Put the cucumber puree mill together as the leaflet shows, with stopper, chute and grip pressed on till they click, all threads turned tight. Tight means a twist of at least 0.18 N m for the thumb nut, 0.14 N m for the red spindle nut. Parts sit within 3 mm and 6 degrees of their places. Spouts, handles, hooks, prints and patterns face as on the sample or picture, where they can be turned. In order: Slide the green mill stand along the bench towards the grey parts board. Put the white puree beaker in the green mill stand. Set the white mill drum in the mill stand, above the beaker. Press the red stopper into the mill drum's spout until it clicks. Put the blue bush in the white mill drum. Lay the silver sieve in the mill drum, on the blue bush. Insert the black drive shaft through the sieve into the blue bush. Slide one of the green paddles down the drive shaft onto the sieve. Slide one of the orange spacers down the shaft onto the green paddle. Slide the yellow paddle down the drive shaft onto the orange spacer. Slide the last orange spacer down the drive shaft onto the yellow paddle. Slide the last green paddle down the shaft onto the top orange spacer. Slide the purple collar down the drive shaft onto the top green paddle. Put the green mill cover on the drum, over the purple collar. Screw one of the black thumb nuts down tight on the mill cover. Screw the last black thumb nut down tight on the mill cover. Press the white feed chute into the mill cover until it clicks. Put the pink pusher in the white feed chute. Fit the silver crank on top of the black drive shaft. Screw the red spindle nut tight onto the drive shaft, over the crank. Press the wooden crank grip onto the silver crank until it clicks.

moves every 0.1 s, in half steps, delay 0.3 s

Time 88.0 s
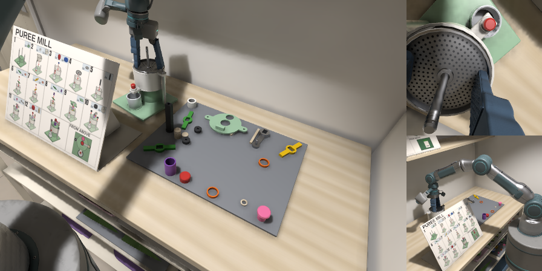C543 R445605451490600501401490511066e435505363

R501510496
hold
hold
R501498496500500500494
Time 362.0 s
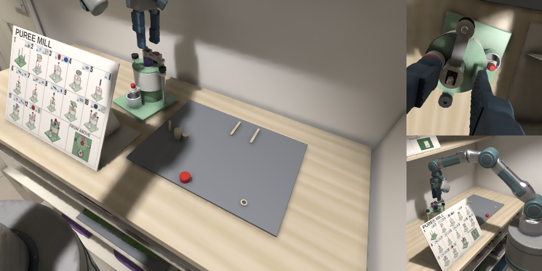C543 R454582439496600498442496419039e435490350

R543492398499482498500
R543492397499482498500
R543492396499482498500
R541492396499482498500
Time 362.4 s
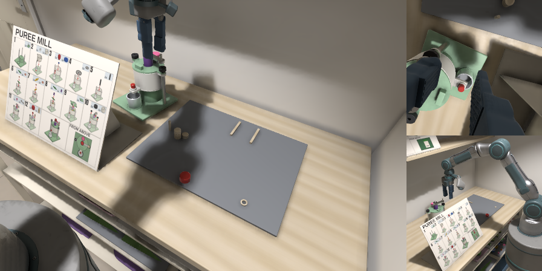C543 R463580418497600499453498412039e437477335

R543492397499482498500
R544494397499480498500
R543498398499480498500
R542504398499482498500
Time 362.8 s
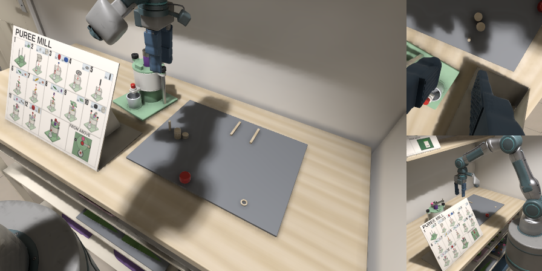C543 R472579396498600499466499406039e438469320

R542514399499484498500
R540524402500484498500
R538540410498484498500
R535552419498484498500
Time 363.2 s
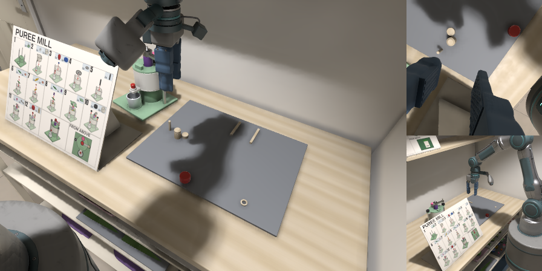C543 R481580375499600500479500402039e437464307

R529562435498488498500
R520568447500490498500
R514574458500492498500
R512578467
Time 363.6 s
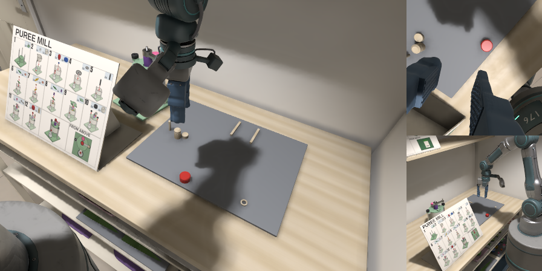C543 R489591358499600500490500400039e441464303

R509582477498496500500
R505584484
R504582490500498498500
R500576494
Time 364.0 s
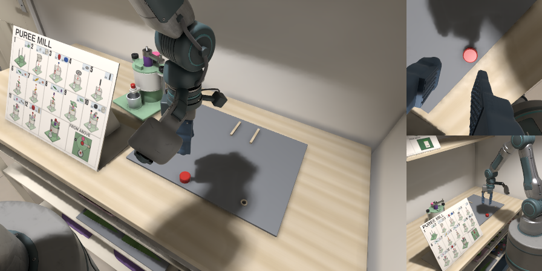C543 R492608351499600500495500400039e450469309

R498556498
R498534498
R498514498
hold
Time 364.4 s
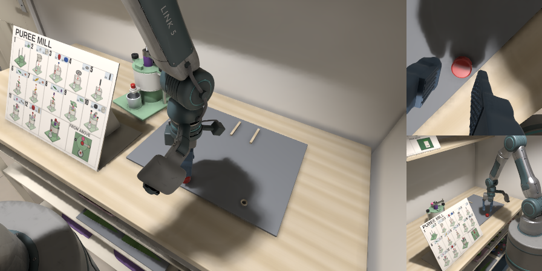C543 R492625349499600500496500400039e459476318

hold
hold
hold
R498498500
R498500502
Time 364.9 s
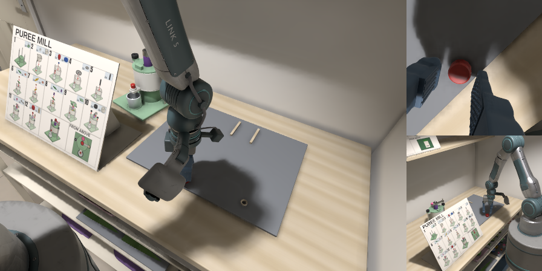C543 R492627349500600500496500400039e461477319

hold
R498498500
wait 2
R496506498
R496516500
R496524500
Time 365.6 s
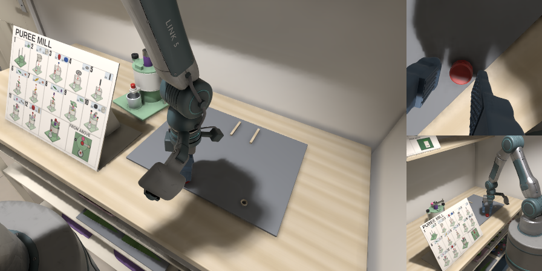C543 R492627349500600500496500400039e461477319

R498524500
R498522500
R498516502
R498508502
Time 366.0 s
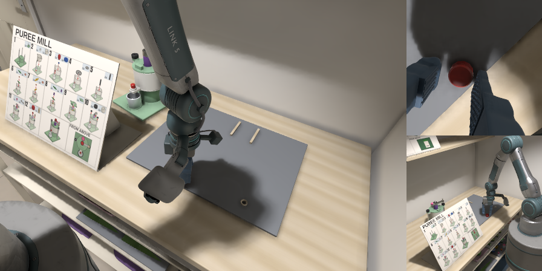C543 R492631350500600500496500400039e463480322

hold
hold
R498496498500500500479
hold
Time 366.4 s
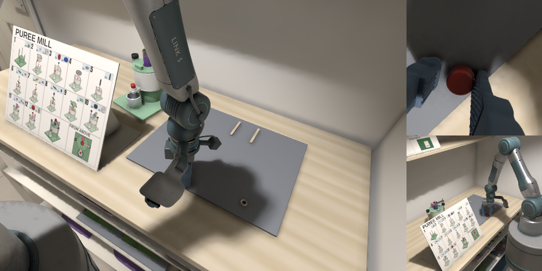C543 R492634350500600500496500400039e465482324

hold
hold
hold
hold
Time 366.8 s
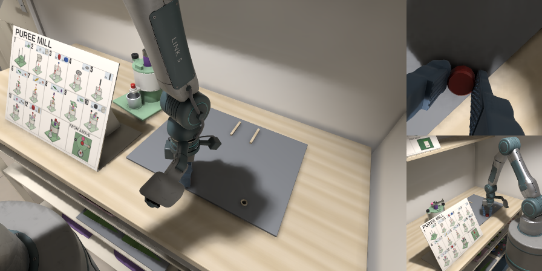C543 R492634350500600500496500400028e465482323

R498486500
R498472500
R496454500
R496440506500498500500
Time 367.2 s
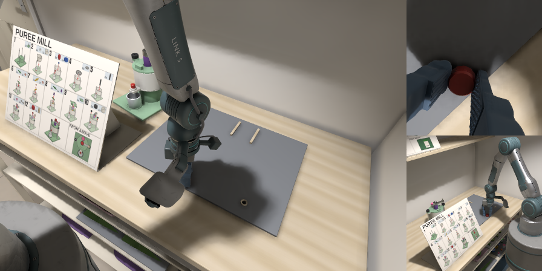C543 R492633350500600500496500400028e464481323

R489424524500492500500
R480416547500486500500
R473418566500480500500
R469426580500476502500
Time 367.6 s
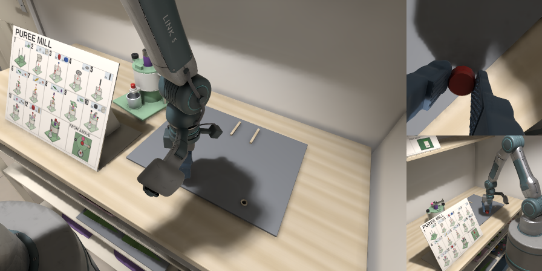C543 R491621352500600500498500400028e457474317

R468430584500474502500
R468432585500472500500
R468434584502472500500
R467436585502472502500
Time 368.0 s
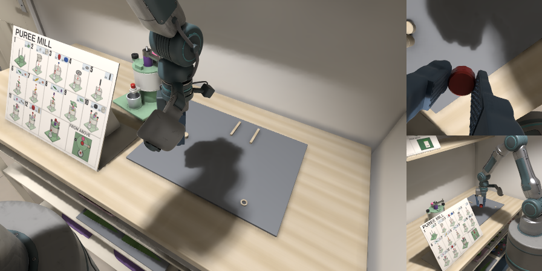C543 R485605368500600499515499401028e447470317

R465440590501472502500
R465446594500472500500
R465454596500472500500
R463460597502470501500
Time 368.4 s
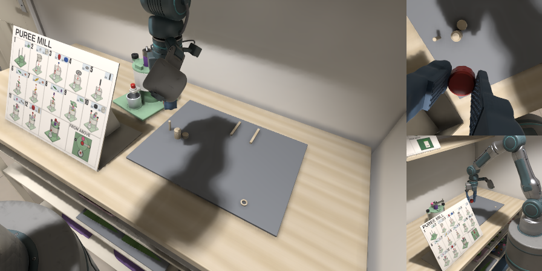C543 R478592387499600499535499406028e441470320

R463468600502468501500
R462474600502468501500
R463482602502468501500
R462488603503468500500
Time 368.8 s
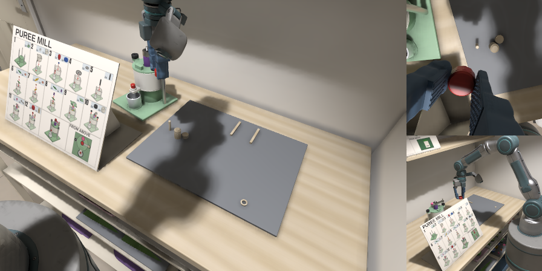C543 R471583409500600498555499417028e439475330

R461494603503468500500
R462496602503468500500
R468498591503472500500
R473500574502476499500
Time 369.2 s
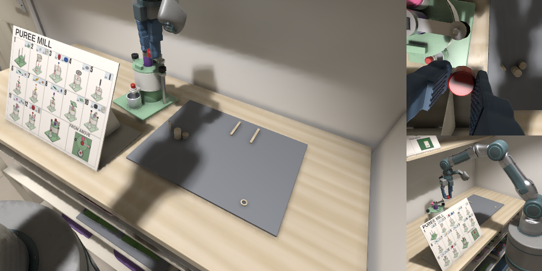C543 R462581431500600498574498432028e437485345

R484506545502484499500
R492510520503492500500
R498506504
R502500499
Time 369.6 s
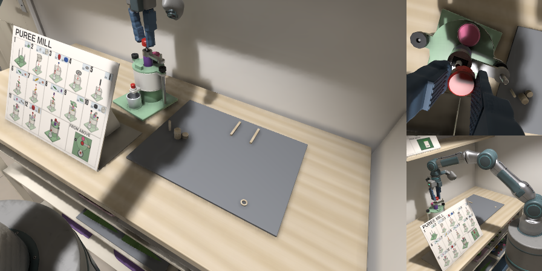C543 R456582448501600498584498447028e436497357

hold
hold
hold
hold
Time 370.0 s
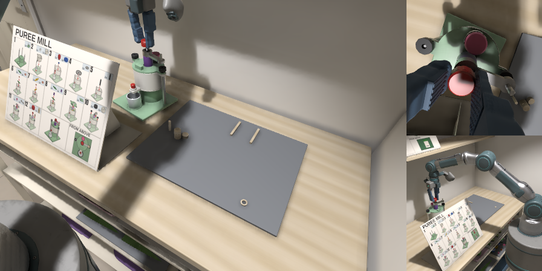C543 R456583449501600499585499447028e436498358

R501496494
R503496493
hold
hold
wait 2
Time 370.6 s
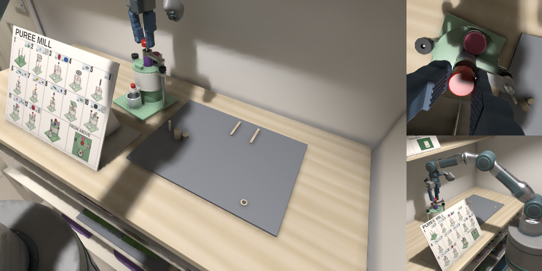C543 R456583448501600499585499447028e436498357

R500500496499500498500
R500502496
R501504497499500498500
R501506497
R501508497
R501496497
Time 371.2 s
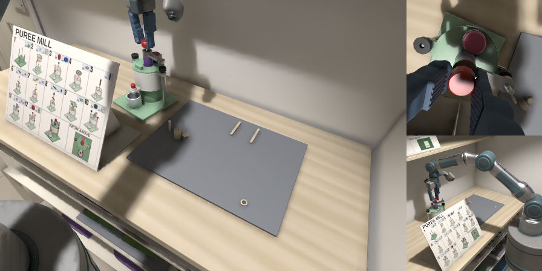C543 R456584448502600498585498447028e436498358

hold
R501496497
hold
hold
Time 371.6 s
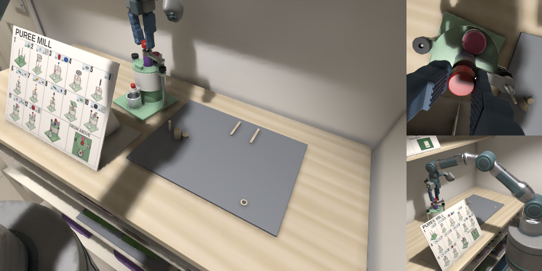C543 R456584448502600498585497447028e436499358

hold
hold
R502498496
hold
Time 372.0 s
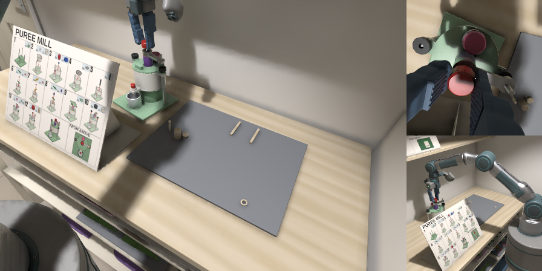C543 R456584448502600498585497447028e435498358

R503498498
R502498499
R499498498
hold
R498496497
R497496495
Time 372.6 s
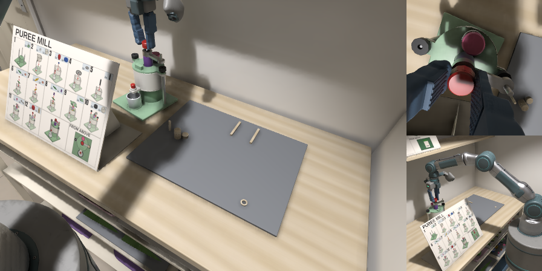C543 R457584448502600498585497447028e436499358

R498496494
R501496494
hold
R505498497
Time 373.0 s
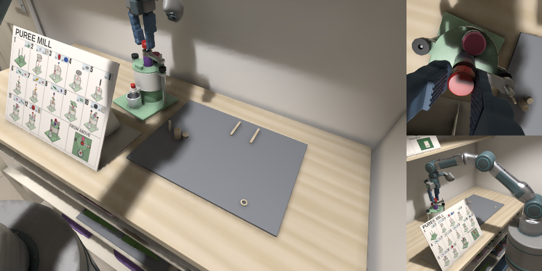C543 R456584448502600498585497447028e435498358

R503498498
R502498499
R499498498
R498500497
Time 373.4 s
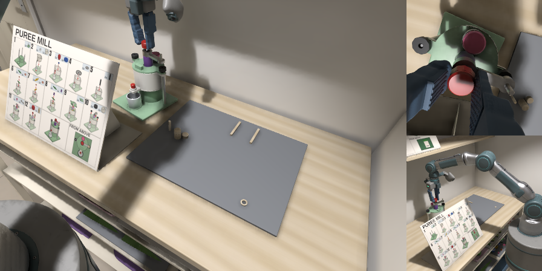C543 R457584448502600498585497447028e436498358

R499504496
R499506496
R501506497
R501506497
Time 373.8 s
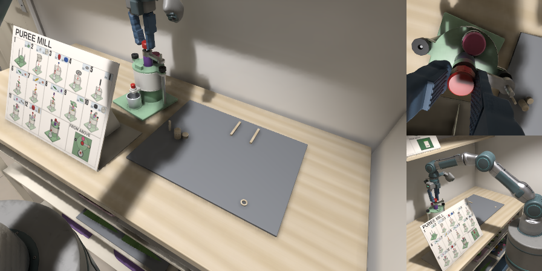C543 R456585448502600498585497447028e436499358

hold
R501498497
hold
hold
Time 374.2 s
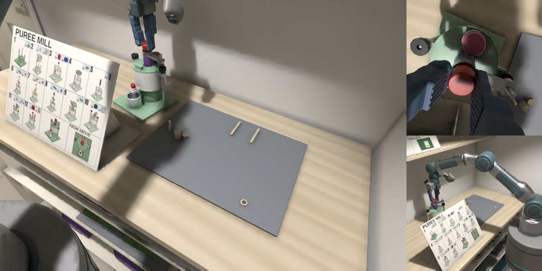C543 R457586448502600498585498447028e436499358

hold
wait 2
R496498493500548500500
R491498489500596500500
R489498491501616502500
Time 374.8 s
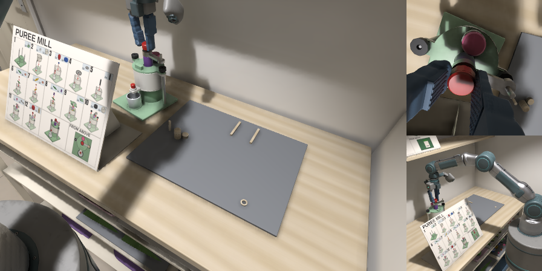C543 R457586448502600498585497447028e436499358

R489498492502616501500
R489498495502616501500
R488498497500618502500
R490498500500618502500
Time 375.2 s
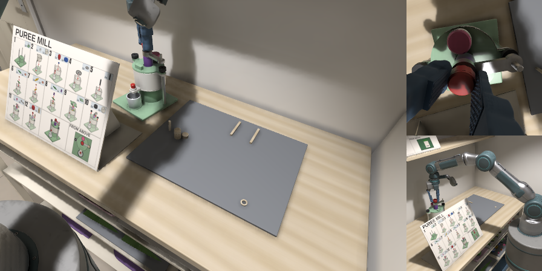C543 R454586447500600498525498403028e435498357

R490498502500616502500
R494498505500616500500
R496498505500618500500
R499498507501618501500
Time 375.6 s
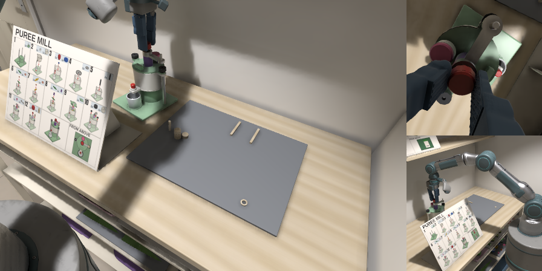C543 R451586448498600498443497418028e434498357

R501498507502618501500
R505498506500618500500
R506498504500618498500
R509498503500618498500
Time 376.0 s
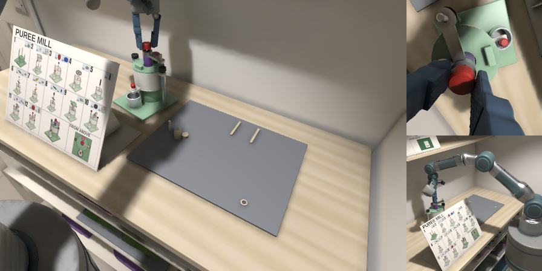C543 R450586450497600500401497490028e434499358

R511498502500618500500
R512500500500618500500
R513500496500610500500
R509500494498568499500
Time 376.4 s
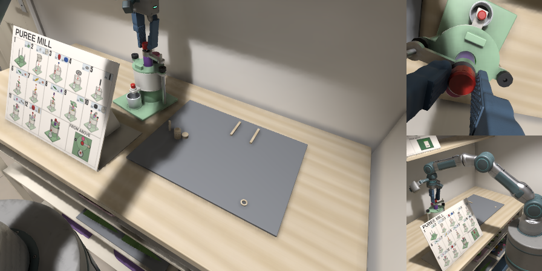C543 R451586453498600503428497570028e434500359

R503500491498526499500
hold
hold
hold
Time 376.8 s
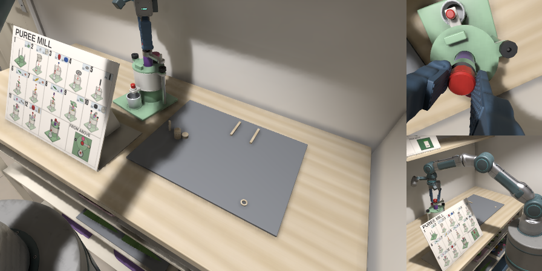C543 R453586454500600503472497596028e434500359

R501496496500500500500
hold
hold
hold
hold
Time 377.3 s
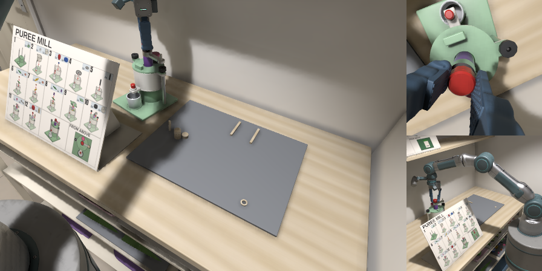C543 R453586454500600504473497596028e435500359

hold
hold
hold
R501498496500500500510
R501498496500500500507
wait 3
R495498495498468500500
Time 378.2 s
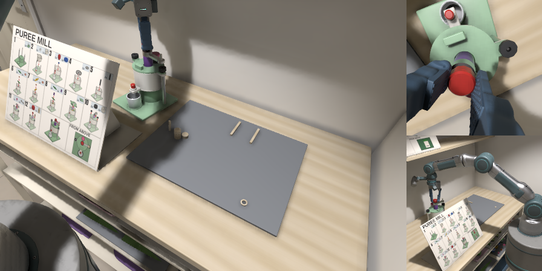C543 R453586454500600504473497596038e435500360

R488498491496422499500
R486496487496390499500
R487496483497380498500
R491496481499380499500
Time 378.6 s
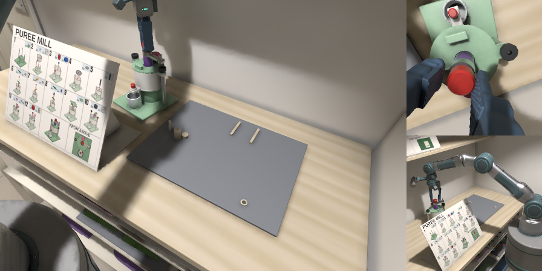C543 R452586454500600502449498586035e434501360

R494498480499382498500
R501496480499382498500
R503496479498380498500
R508498481498380500500
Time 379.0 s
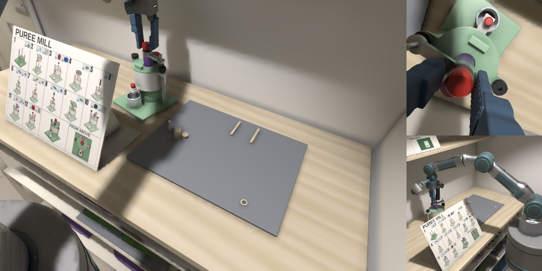C543 R449586451500600501401500515035e433498358

R510498482498382499500
R513496485500382500500
R514496488500380500500
R516498491499380498500
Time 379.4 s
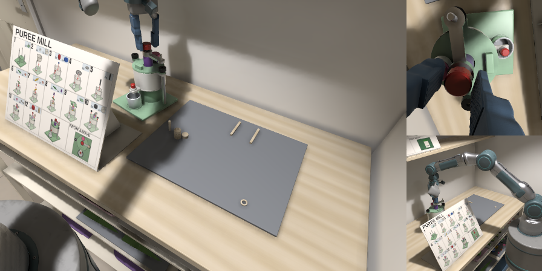C543 R451586447500600500426500433035e433496356

R517498493499382498500
R518498497500382498500
R518496501500382498500
R515498506501380498500
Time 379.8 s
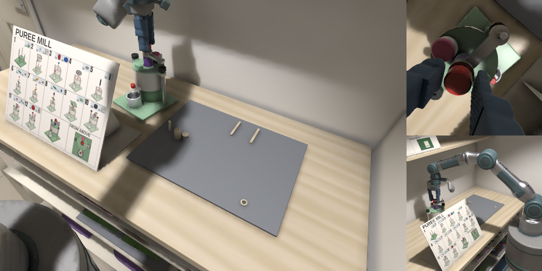C543 R454586446500600500505500400035e435495355

R509500512500382500500
R503500508498412499500
R501500502499458498483
R499496498502490499500
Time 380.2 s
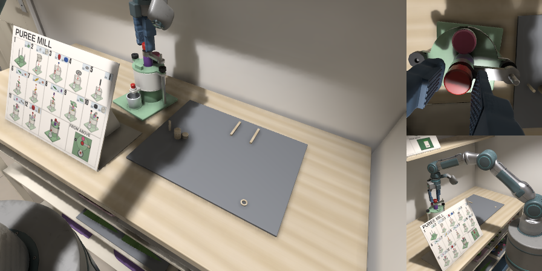C543 R457586448499600500580501440035e437498357

hold
hold
hold
hold
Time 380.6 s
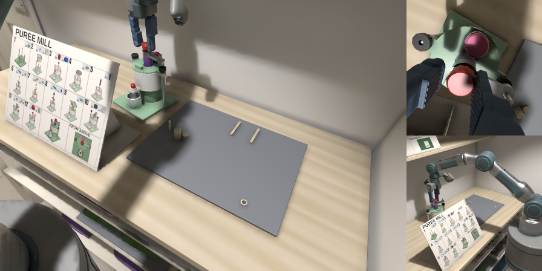C543 R457586448500600500590500456035e436498358

hold
hold
hold
hold
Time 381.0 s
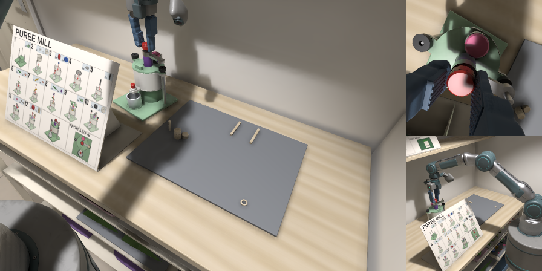C543 R457586449500600500590500456028e436498358

R498496492501550502500
R494498487501598502500
R491498487501618502500
R488498489501620501500
R488498493501620503500
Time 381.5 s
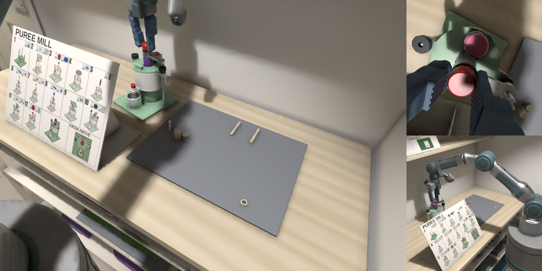C543 R456586448500600500577500436028e436497357

R487496494501620503500
R488496497502620502500
R490496499502620502500
R492496503503620501500
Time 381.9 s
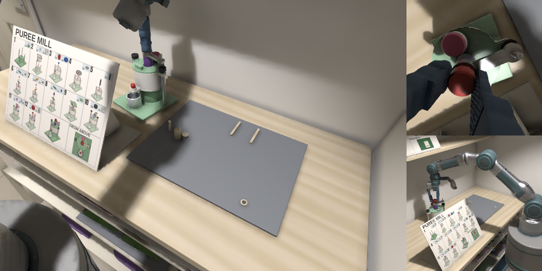C543 R453586447501600500500500400028e434496356

R493496504501616502500
R496496501501588501500
R498496499502558501500
R502496496502544501500
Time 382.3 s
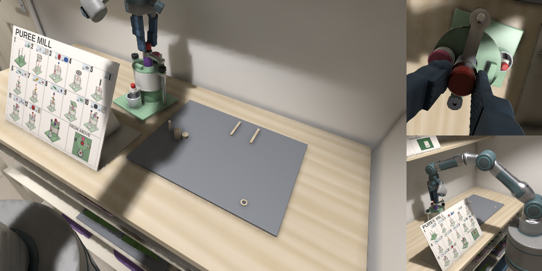C543 R451586448501600499423500436028e433497357

R501496496502542501500
R501496496500542500500
R501496496500540500500
R503496496500540500500
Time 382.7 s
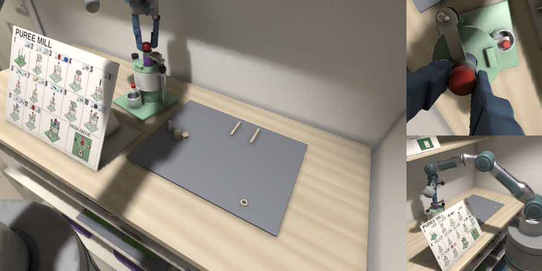C543 R450586450500600500403500475028e433498358

R502496496500542500500
R502496496500542500500
R502496496500540500500
R503496495500540500500
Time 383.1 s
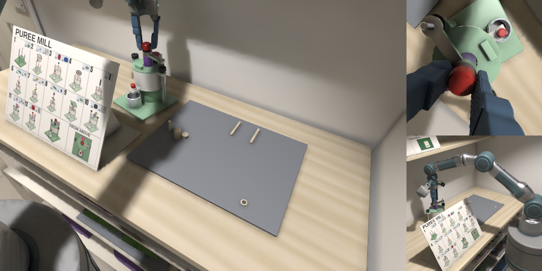C543 R450586451500600500400500504028e433499359

R503496495500546500500
R506496498500574500500
R507496501500598500500
R506496499500586500500
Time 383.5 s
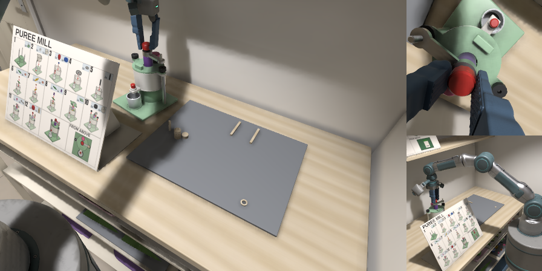C543 R450586452500600500406500533027e433500359

R504496496500558500500
R505496494500544500500
R505496493500540500500
R504496493500540500500
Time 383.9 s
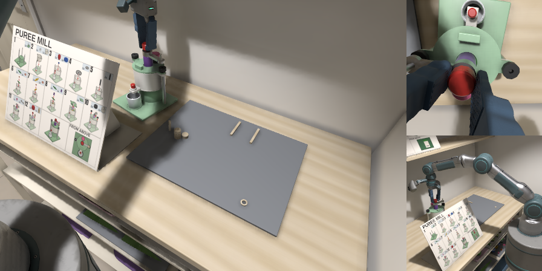C543 R452587453501600500440500580027e434502361

R504496493500538500500
R502496494500524500500
hold
hold
